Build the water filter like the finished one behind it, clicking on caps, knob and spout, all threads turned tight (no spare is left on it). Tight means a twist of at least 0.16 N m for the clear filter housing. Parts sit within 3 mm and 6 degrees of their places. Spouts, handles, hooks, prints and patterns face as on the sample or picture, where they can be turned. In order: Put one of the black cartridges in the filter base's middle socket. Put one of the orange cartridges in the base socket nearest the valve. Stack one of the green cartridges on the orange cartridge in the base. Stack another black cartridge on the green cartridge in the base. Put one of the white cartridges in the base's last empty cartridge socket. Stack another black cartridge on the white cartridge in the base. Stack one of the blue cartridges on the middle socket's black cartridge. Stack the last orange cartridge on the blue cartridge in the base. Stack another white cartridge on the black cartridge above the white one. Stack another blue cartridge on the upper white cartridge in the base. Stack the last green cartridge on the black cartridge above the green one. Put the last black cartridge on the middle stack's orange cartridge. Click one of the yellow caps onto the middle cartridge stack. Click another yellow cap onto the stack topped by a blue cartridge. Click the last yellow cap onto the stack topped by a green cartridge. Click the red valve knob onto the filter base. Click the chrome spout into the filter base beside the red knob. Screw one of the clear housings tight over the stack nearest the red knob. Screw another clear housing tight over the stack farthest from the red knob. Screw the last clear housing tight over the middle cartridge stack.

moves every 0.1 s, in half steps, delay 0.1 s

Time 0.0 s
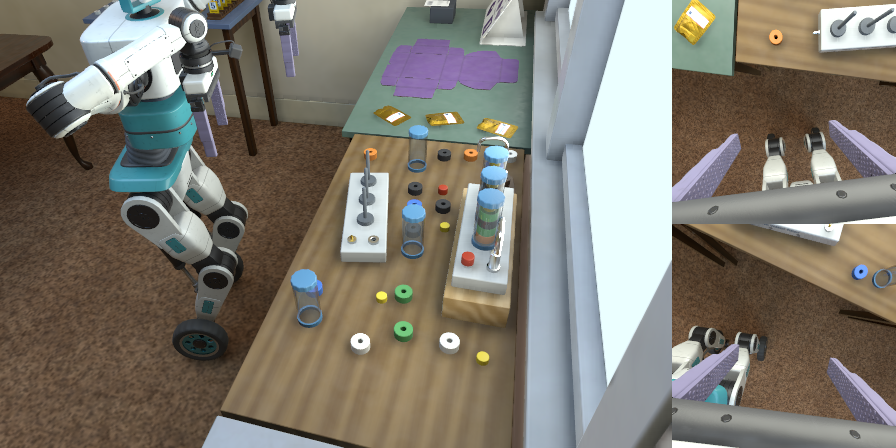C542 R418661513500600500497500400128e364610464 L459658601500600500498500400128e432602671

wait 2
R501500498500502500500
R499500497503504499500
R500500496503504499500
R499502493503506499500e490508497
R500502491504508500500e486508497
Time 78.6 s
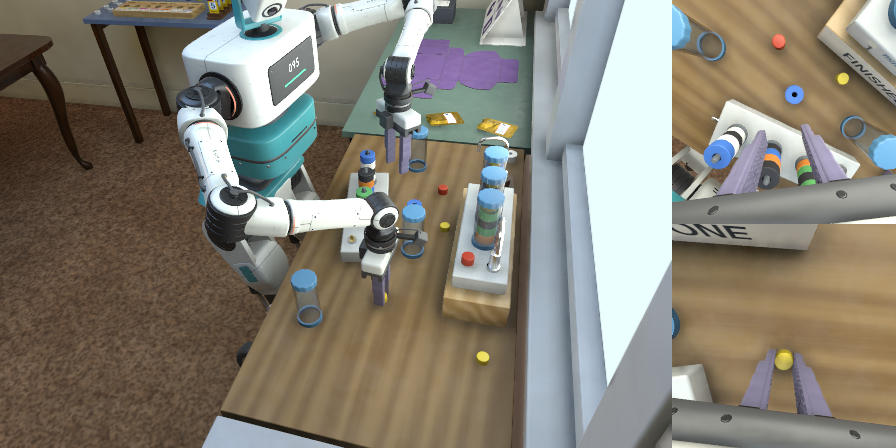C542 R510737450500600500463500407025e442647427 L529703531499600500546500411050e547619602

R501458514 L559546459499536497500
R499444531 L553550456498536499500
R497438553 L551552452498538499500
R497434569 L549552451498538499500
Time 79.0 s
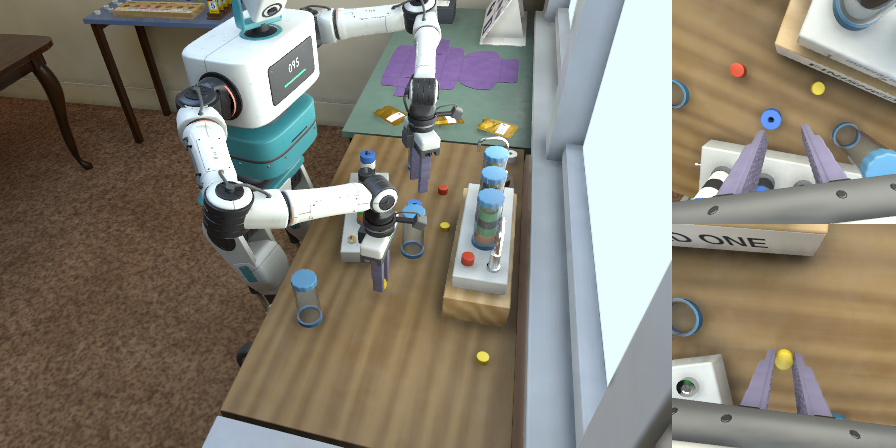C542 R510727455500600500463500407025e441644427 L541713522499600501520501402050e548627596

R496436580 L547552450499536497500
R496438584 L546552452499534497500
R496440584 L541548458498532499500
R497440585e546470520 L532540465498526499500
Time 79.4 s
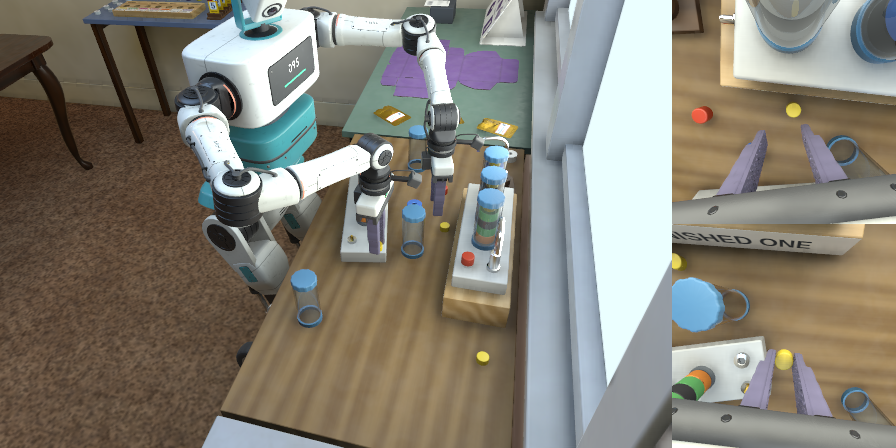C542 R509713472500600500463500407025e446640428 L552725512499600501493501400050e546636584

R496440587 L521528477498518499500
R496442587 L511520488499512497500
R496446587
R497450589
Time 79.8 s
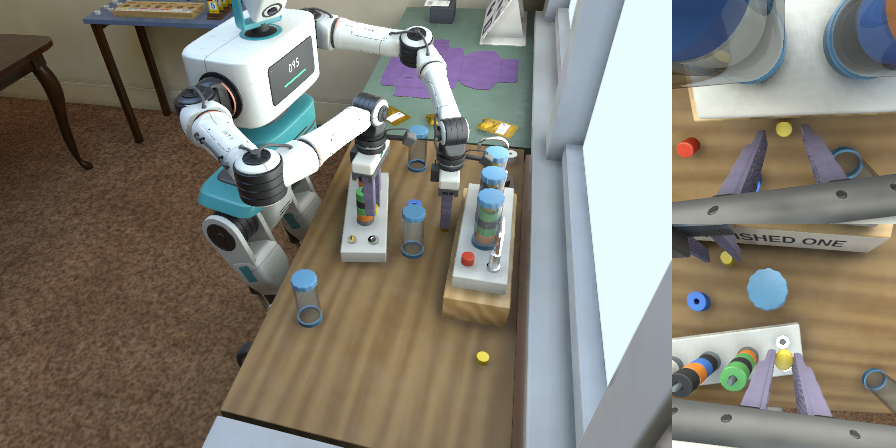C542 R508700491500600500463500407025e457633433 L556730508500600501480501402050e543641578

R494460595 L500500500
R494470599
R496484600
R496496600
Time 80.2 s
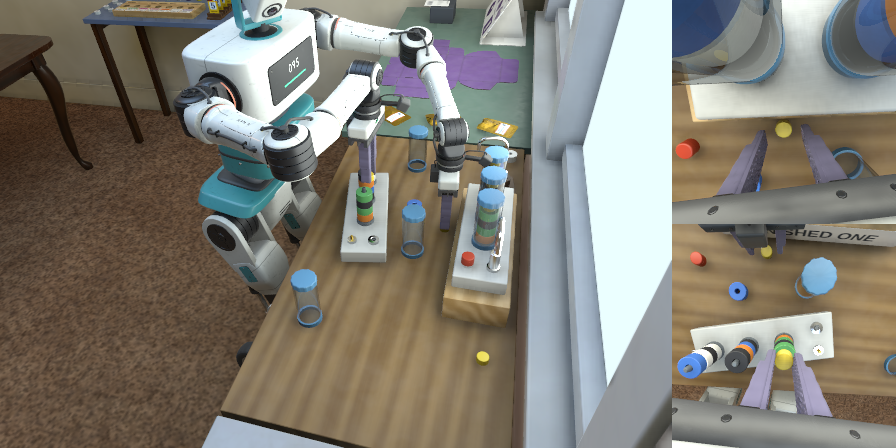C542 R507692512500600499463499407025e470628444 L556731508500600501480501402050e543641578

R495508588e547494557
R497518569
R498522542
R501520519
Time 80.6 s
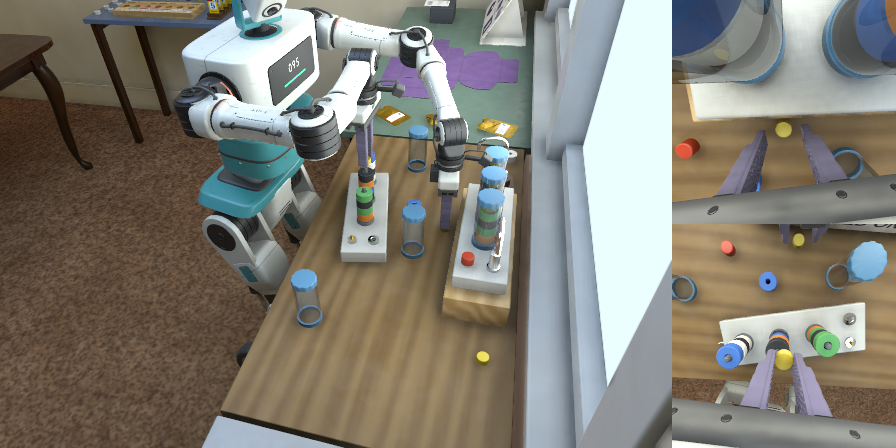C542 R506694530500600500463499407025e481627457 L556731508500600500480501402050e543641578

R502512505
hold
hold
hold
R498506499
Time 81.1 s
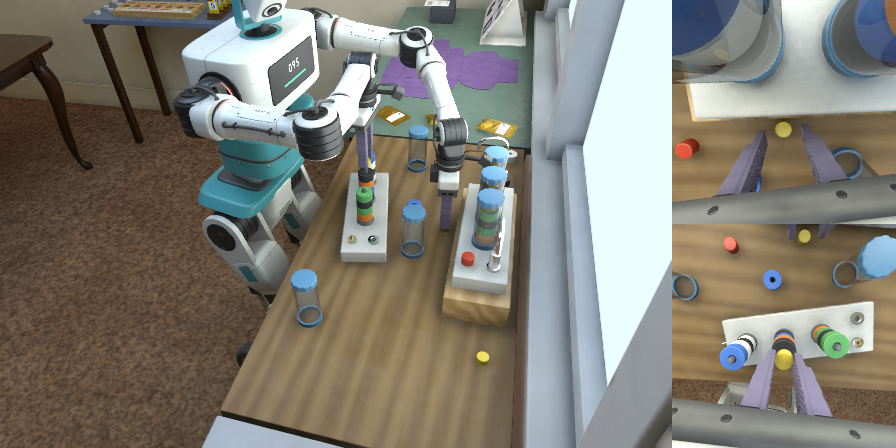C542 R506697531500600500463500407025e482629459 L556731508500600500480500402050e543641578

R498512499
R500520500
R500524500
R500522500
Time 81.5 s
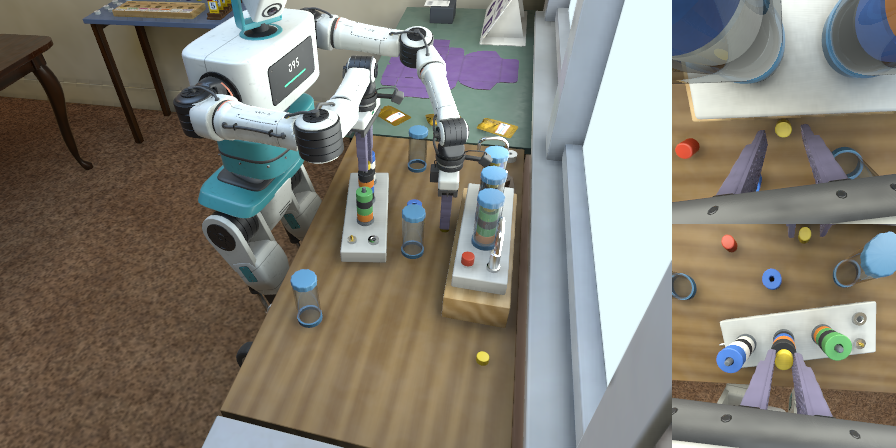C542 R506700531500600500463500407025e482630459 L556731508500600500481500402050e543641578

R500518500
R498516499
R498518499
R498524499
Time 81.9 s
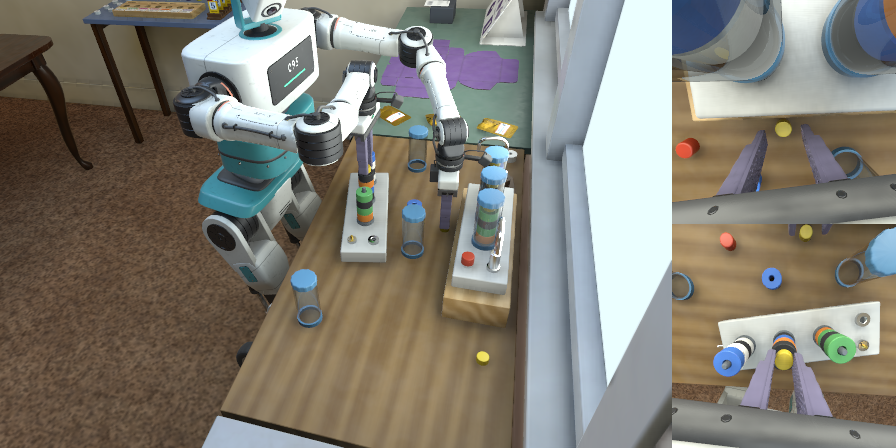C542 R506702531501600500463500407025e483632459 L556730508500600500481500402050e543641578

R498528499
hold
hold
hold
hold
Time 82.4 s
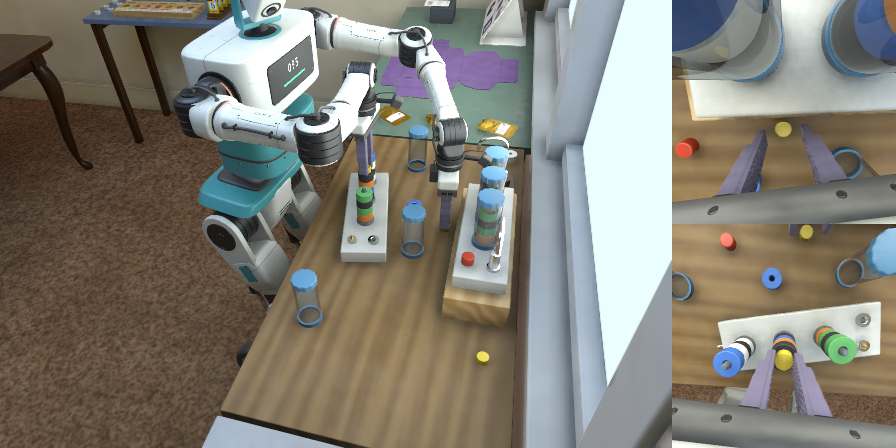C542 R506702531501600500463500407025e483632459 L556731508500600500481500402050e543641578

R498512499
R498500499 L503500499
R498496499
hold
hold
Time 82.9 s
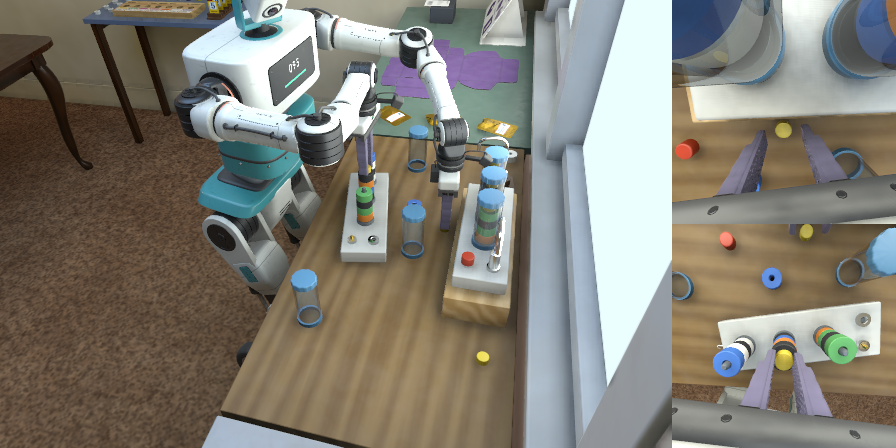C542 R506702531500600500463500407025e483632459 L556731508500600500481500402050e543641578

hold
R498496499499500502519 L500508500
L500518500
L500528500
L500532500500500500460
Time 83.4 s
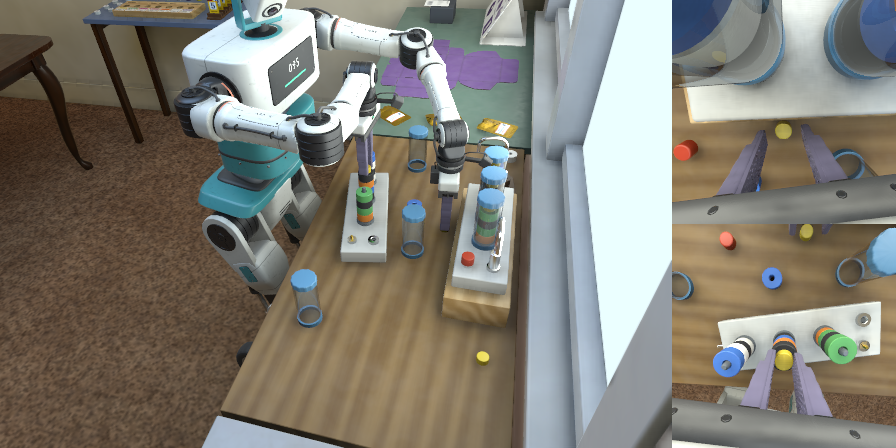C542 R506702531500600500464500407025e483632459 L556732508500600500480500402050e543642578

L500524500500500500460
L500512500498500499460
hold
L502502501500500500460
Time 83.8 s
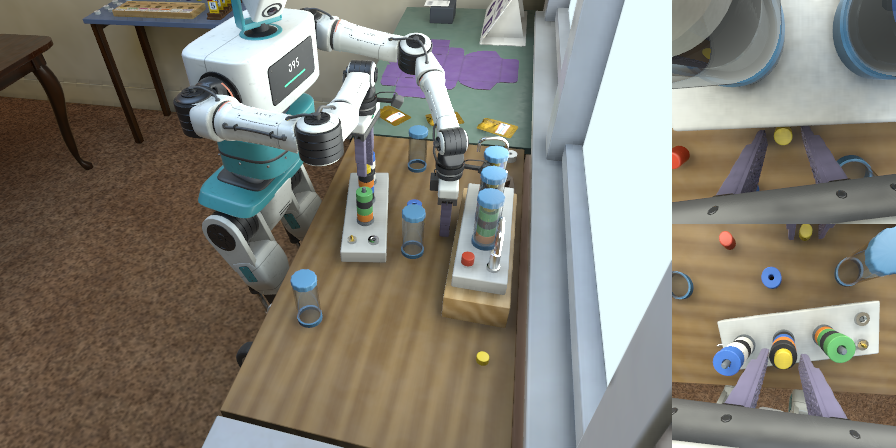C542 R505702531500600500463500407044e483632459 L556737507500600500480500402048e542645577

L500500500502500501474
hold
hold
hold
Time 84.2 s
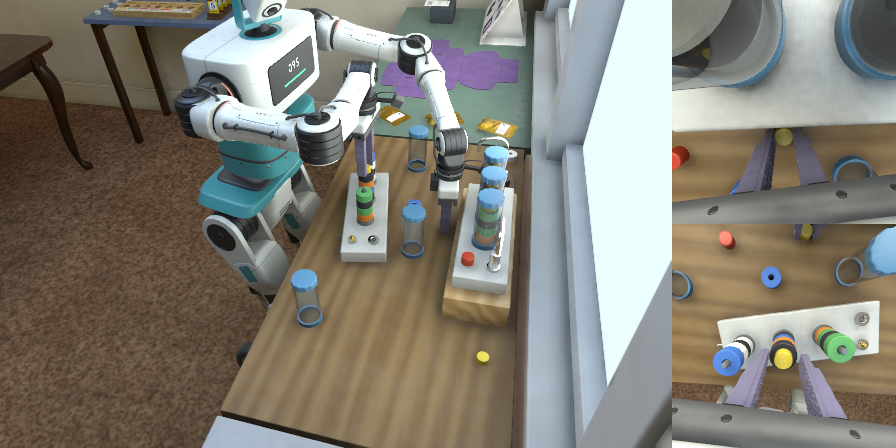C542 R505702531500600500463500407044e483632459 L556737508500600501481501402025e542645577

hold
R500492500
R499480497
R496468486
R489460469
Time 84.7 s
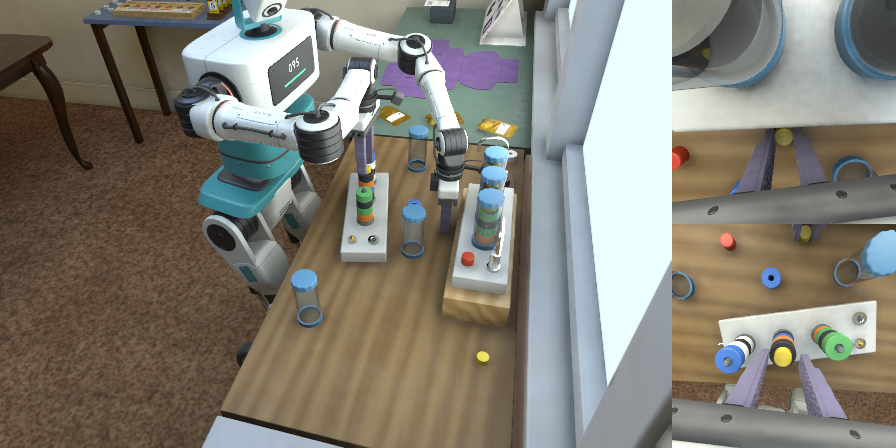C542 R505699530500600500463500407044e483631459 L556737508500600500480500402025e542645577

R478464445 L500490500
R470470425 L498474504
R466478416 L487454511500496500500
R465482413 L474438522500492500500e517454536
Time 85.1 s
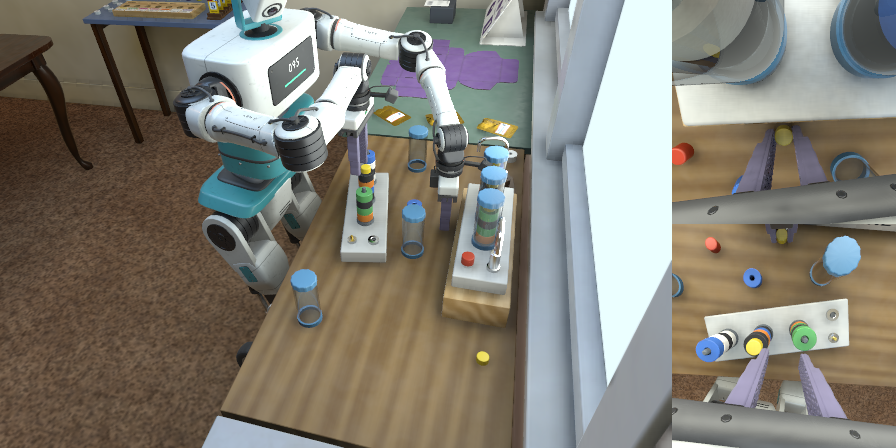C542 R500691517500600500463500407044e475627449 L556733508500600500481500402025e543644578

R465484413e421494435 L459430539500488500500e522442548
R466484416 L445426552501486503500
R471488428 L439426558501486503500
R477496442 L436430559501488503500
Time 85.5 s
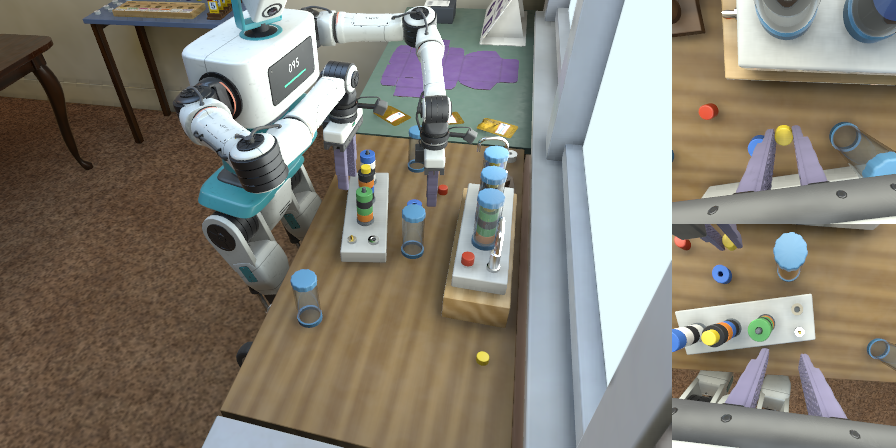C542 R493688498500600500463500407044e457626434 L546718517501600499490499401025e547632588

R485502460 L436432559502488501500
R490504476 L435434561504486502500
R496504491500500500500 L432438563501486503500
R499502497 L431444565501486503500e494462549
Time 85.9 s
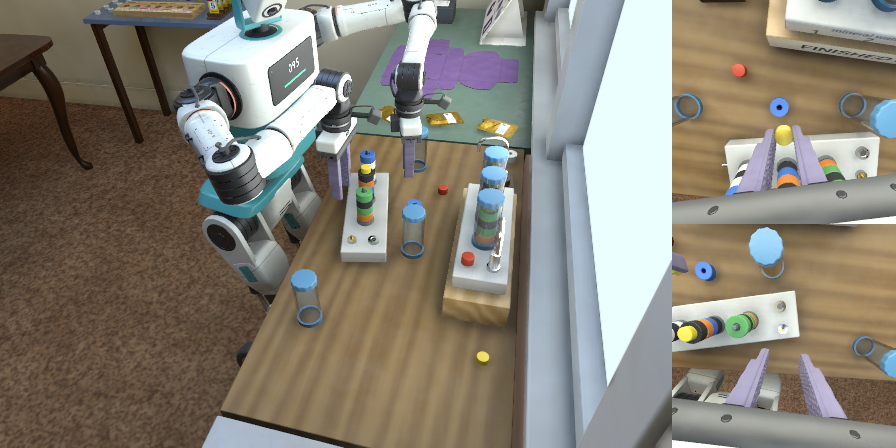C542 R490688491500600500464500407044e448628429 L532703530501600499500499400025e548622601

L426458569502486501500e491462545
L424472570504486502500
L428488566503488504500
L438502555501490503500
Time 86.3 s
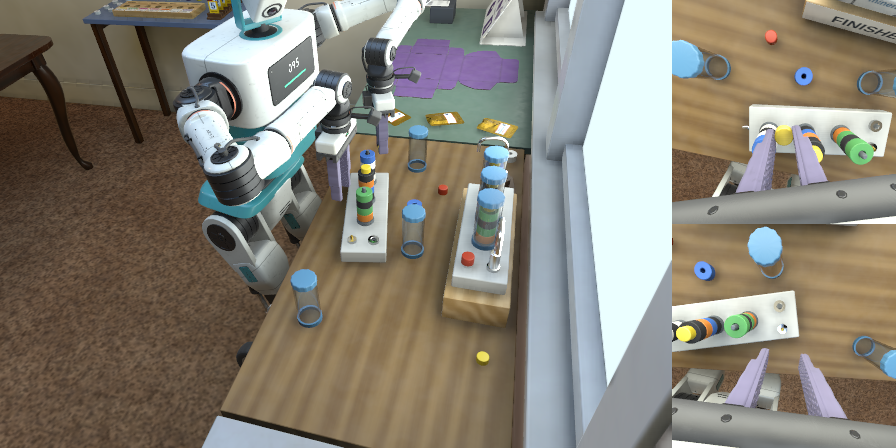C542 R490688491500600500463500407044e447628429 L516695545501600500510499401025e546614612

L459510539502492501500
L477510522
L489506508501498503500
hold
